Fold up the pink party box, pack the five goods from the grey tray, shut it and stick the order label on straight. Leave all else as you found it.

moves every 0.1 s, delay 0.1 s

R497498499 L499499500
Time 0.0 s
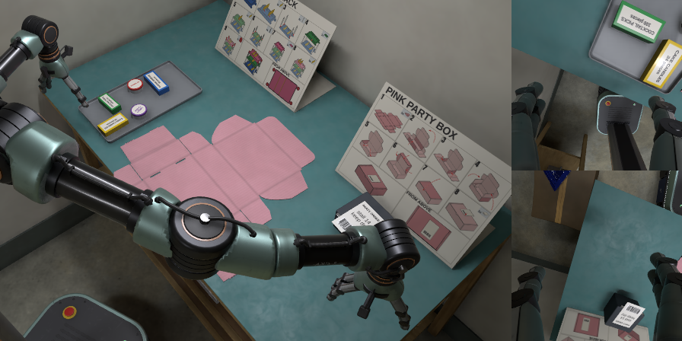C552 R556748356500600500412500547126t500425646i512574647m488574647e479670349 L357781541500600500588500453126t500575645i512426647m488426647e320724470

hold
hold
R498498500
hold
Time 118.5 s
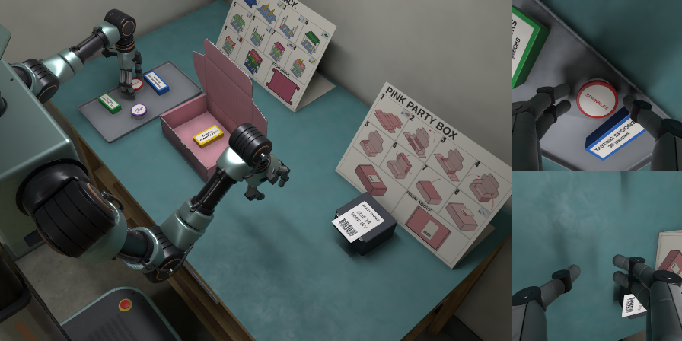C552 R509767443519596522575471560040t500471645i512528646m488528646e447757390 L401803576500600499522501597066t500542645i512459647m488459647e354742511

L499501499
Lt500496500i500504500m500504500
Lt500495500i500505500m500505500
Lt500495500
Lt500495500i500505500m500505500
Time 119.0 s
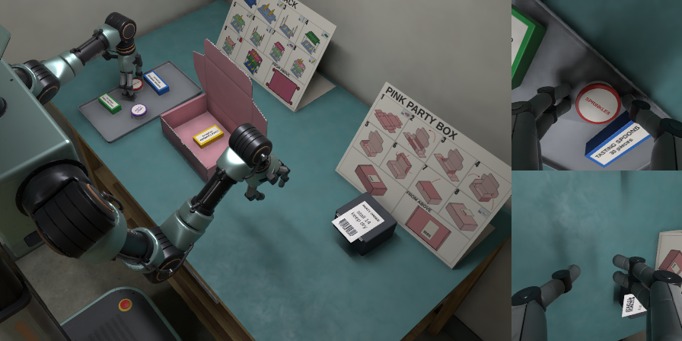C552 R509767443519596522575471560040t500471645i512528646m488528646e446757390 L401804575500600500522500597060t500538646i512462646m488461647e355742511

Lt500495500i500505500m500505500
Lt500495500i500505500m500505500
Lt500495500i500505500m500505500
Lt500495500i500505500m500505500
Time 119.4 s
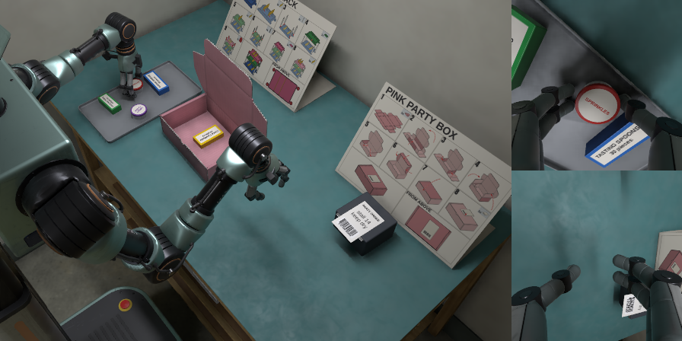C552 R509767443519596522575471560040t500471645i512528646m488528646e447757390 L401804575500600500522500597051t500533646i512466646m488465647e355742511

Lt500495500i500505500m500505500
Lt500495500i500505500m500505500
Lt500499500i500505500m500505500
Lt500496499i500502500m500503500
Lt500491498i500505499m500505499
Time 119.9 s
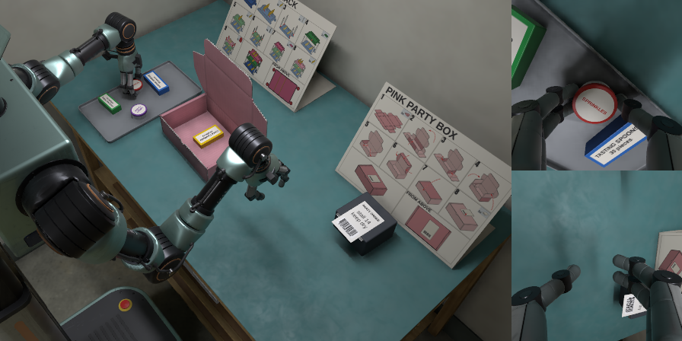C552 R509767443520596522575471560040t500471645i512528646m488528646e447757390 L401804575500600500522500597043t500530646i512470647m488469647e355742511

Lt500487496i500507498m500508498
Li500508498
Li500509498m500510498
Li500510498
hold
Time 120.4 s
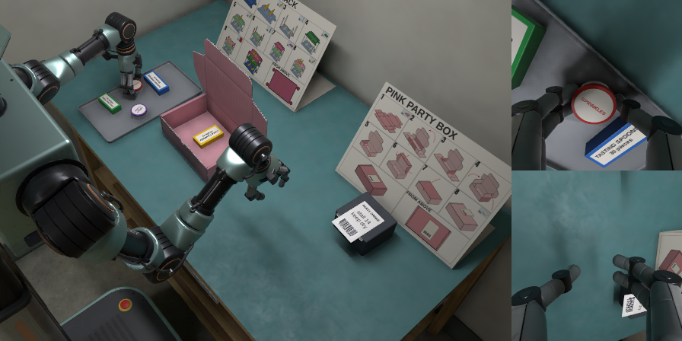C552 R509767443519596522575471560040t500471645i512528646m488528646e447757390 L401804575500600500522500597041t500528645i512470646m488469646e355742511

hold
L500488499
L500475499500499500500
L502463498501497500500
L505458494500492500500
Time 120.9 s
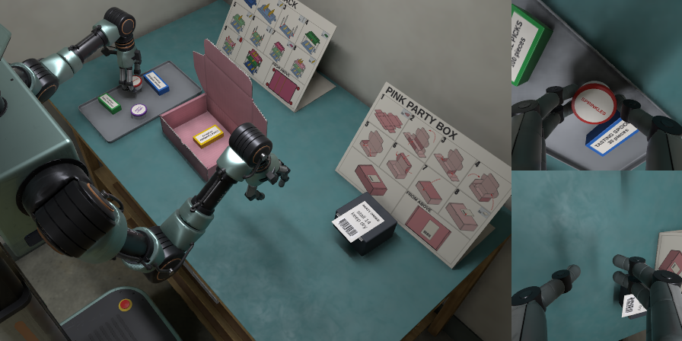C552 R509767443519596522575471560040t500471645i512528646m488528646e447757390 L401796575500600500520500598041t500528645i512470646m488469646e353741512

L512462487500483500500
L520469481500472500500
L526479476500465499500
L528485474500462499500
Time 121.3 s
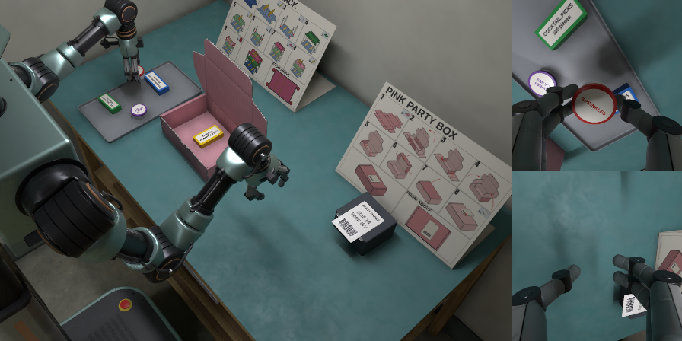C552 R509767443520596522575471560040t500471645i512528646m488528646e446757390 L409783569501600501485500599041t500528645i512470646m488469646e356742511

L528490473500461499500
L528492473500460499500
L527495473500461499500
L527497474500462498500
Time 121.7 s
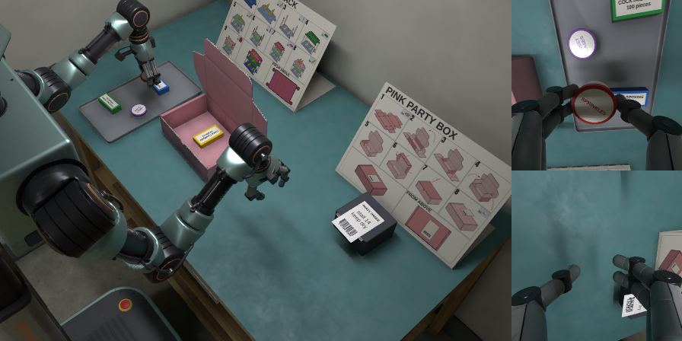C552 R509767443519596522575471560040t500471645i512528646m488528646e447757390 L419780559502600501440500580041t500528645i512470646m488469646e362745507

L527499474500462498500
L527500474500461498500
L528500473499460498500
L529500472499458498500
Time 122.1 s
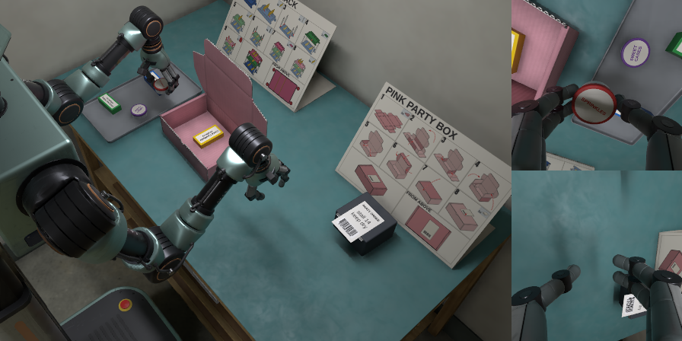C552 R510767443520596522575471560040t500471645i512528646m488528646e446757390 L432780548503600503405502530041t500528645i512470646m488469646e374749496

L530500472499458499500
L530500472499459499500
L529500473498460499500
L527500474498461500500
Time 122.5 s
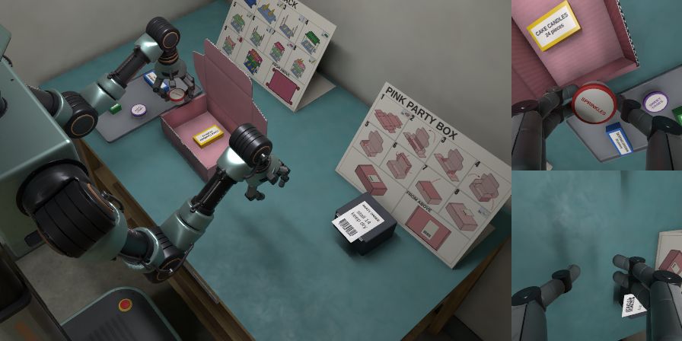C552 R510767443519596522575471560040t500471645i512528646m488528646e446757390 L443781538503600503402504479041t500528645i512470646m488469646e382749489

L522500479498468500500
L516500484499476500500
L507499492500487500500
L502499496
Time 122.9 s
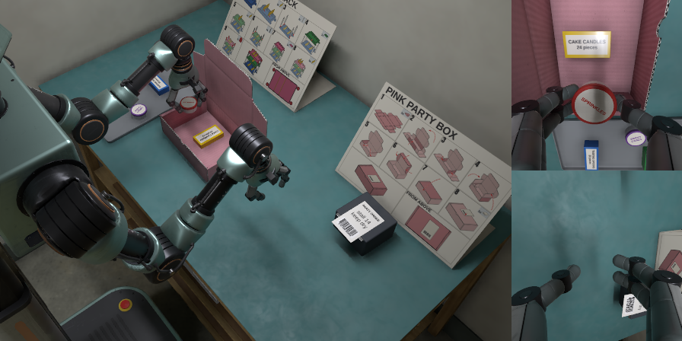C552 R510767443519596522575471560040t500471645i512528646m488528646e446757390 L452781530502600502420502440041t500528645i512470646m488469646e391748481

hold
hold
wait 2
L498499500
hold
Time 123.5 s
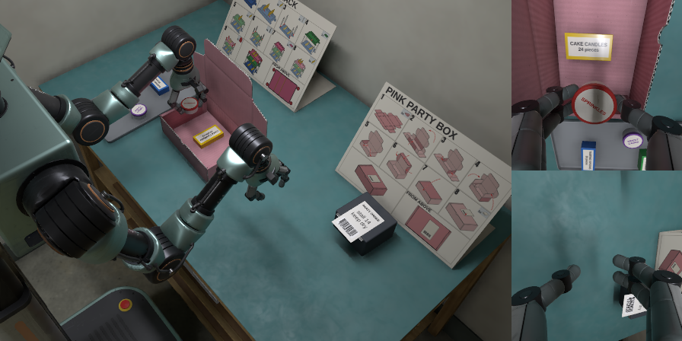C552 R510767443519596522575471560040t500471645i512528646m488528646e446757390 L452781530502600502420502440041t500528645i512470646m488469646e391748481

L499499500
hold
hold
L499510499
L499523497499500501500
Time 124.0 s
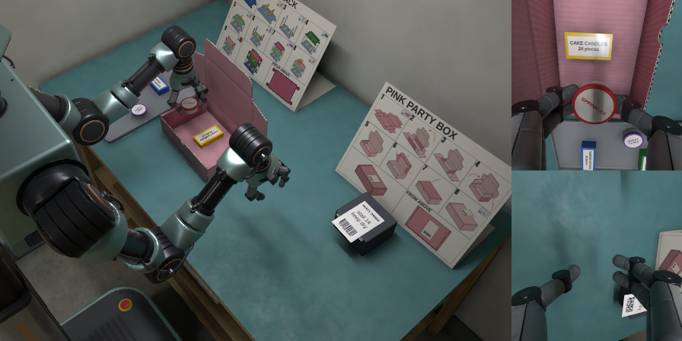C552 R510767443519596522575471560040t500471645i512528646m488528646e446757390 L452783530502600502420502440041t500528645i512470646m488469646e391748481

L498538496
L499544496499500501500
L498540497
L499529498t500492499i500507499m500507499
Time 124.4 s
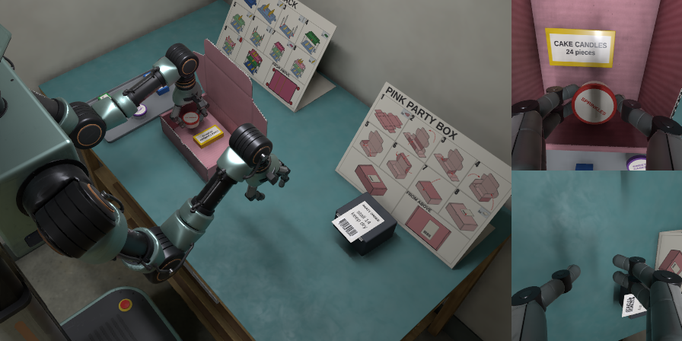C552 R510767443519596522575471560040t500471645i512528646m488528646e446757390 L451799529500600500420500440041t500528645i512470646m488469646e389750480

L499516499t500497500i500502500m500502500
Lt500501500i500499500m500499500
Lt500502500i500498500m500498500
Lt500503500i500497500m500497500
Lt500503500i500496500m500496500
